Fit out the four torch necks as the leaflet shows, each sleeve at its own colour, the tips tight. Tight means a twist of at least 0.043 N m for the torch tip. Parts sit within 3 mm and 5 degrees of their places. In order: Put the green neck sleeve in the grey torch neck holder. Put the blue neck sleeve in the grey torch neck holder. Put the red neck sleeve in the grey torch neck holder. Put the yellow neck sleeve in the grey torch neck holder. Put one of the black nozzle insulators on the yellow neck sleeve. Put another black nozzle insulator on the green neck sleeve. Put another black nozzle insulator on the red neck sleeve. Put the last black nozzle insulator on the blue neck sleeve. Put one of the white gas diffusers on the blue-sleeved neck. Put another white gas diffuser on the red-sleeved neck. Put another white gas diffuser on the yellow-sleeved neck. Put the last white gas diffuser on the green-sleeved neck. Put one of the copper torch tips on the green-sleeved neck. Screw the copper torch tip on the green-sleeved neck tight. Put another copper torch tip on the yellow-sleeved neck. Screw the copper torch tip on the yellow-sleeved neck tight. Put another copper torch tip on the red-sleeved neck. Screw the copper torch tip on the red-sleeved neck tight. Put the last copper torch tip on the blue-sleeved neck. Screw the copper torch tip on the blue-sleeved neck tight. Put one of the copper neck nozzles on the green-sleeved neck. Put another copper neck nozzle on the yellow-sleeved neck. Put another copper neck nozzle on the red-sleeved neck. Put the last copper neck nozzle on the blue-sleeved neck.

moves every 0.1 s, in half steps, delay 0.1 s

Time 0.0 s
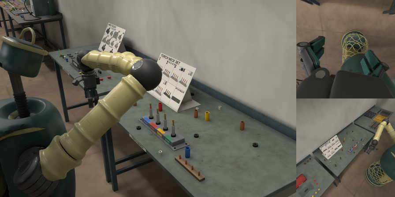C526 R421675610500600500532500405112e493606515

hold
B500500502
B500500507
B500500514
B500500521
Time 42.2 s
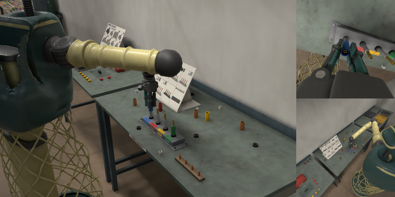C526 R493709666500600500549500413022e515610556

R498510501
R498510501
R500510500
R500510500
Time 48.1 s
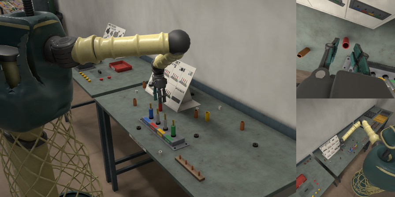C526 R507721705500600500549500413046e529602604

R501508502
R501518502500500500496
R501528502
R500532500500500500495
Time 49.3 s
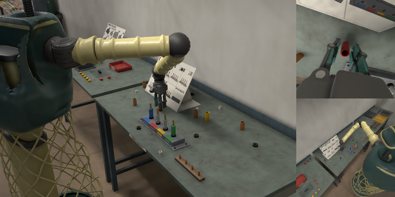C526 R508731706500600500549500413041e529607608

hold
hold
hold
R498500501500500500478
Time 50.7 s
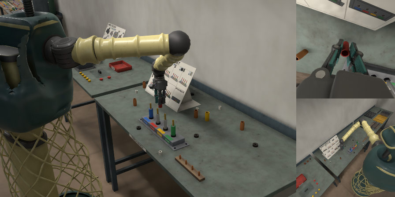C526 R508722705500600500549500413022e529604605

R498400501
R498396494
R497400486
R495414463
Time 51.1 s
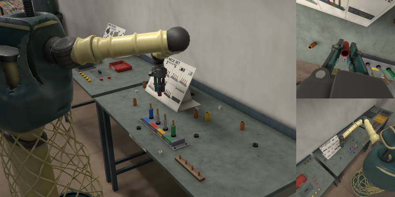C526 R508701704500600501549501413022e527597596

R492430437
R489456412498500501500
R488480400
R489496395
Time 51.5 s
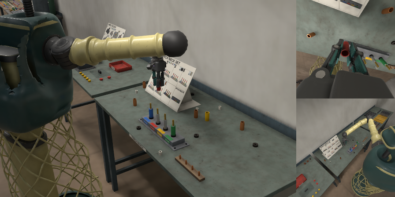C526 R506688689500600501549501413022e523596577

R491500395
R489500395
R487502396
R489504406e433560401
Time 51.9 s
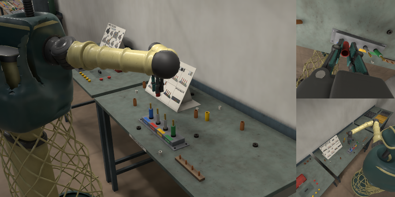C526 R504687666500600501549501413022e512609550

R492506420
R494518443
R495532463
R499532481
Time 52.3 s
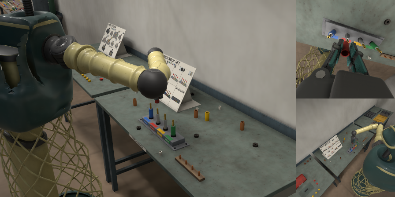C526 R503690650500600500549500413022e498621532

R500526494
R500514500
hold
hold
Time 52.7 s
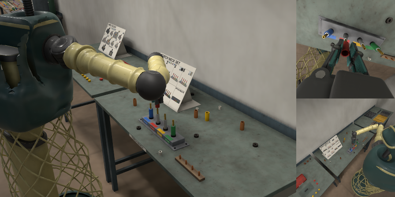C526 R503695649500600500549500413022e497622530

R498500501
R498504501
R499506503
R499508503
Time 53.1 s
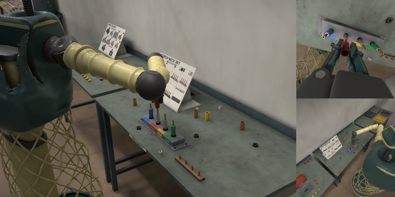C526 R503696649500600500549500413022e497622530

R498510501
R498510501
R498510501
R498512501
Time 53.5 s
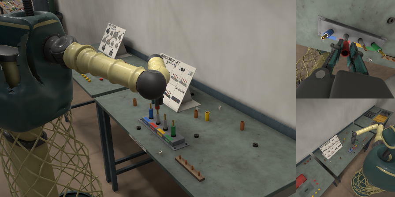C526 R503698649500600500549500413022e497622530

R500512500
R500510500
R498510501
R498510501
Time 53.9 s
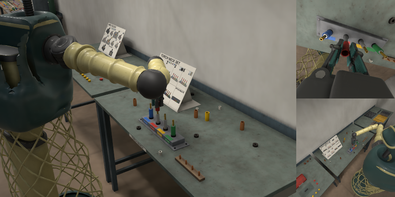C526 R503701649500600500549500413022e498622531

R498510501
R498510501
R500510500
R500510500
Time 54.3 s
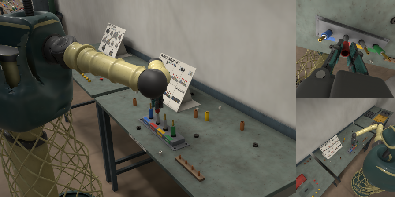C526 R503703649500600500549500413022e498621531

R498510501
R498510501
R498510501
R498510501
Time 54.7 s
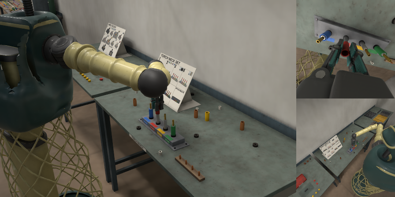C526 R503706649500600500549500413022e499621532

R498510501
R498510501
R500510500
R500510500
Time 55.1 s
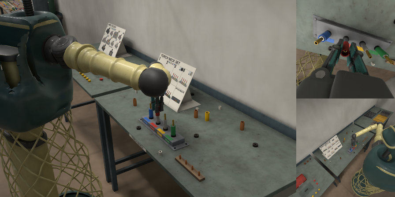C526 R503708649500600500549500413022e499620533

R498510501
R498510501
R498510501
R498510501
